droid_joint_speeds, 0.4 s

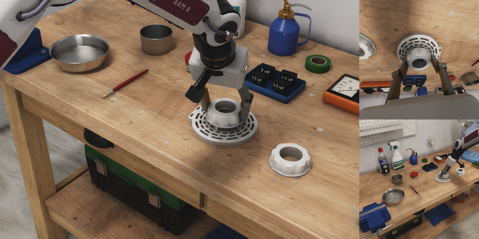R joints 6 49 78 20 31 -40, 737 -31 55, 39 13 -91, -32 95 0, 72. Camera -15 -525 685, 62 51 -60, 63 -78 0

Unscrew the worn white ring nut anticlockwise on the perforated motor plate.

[0.16, 0.27, -0.59, 0.24, 0.79, -1.36, 0.57]
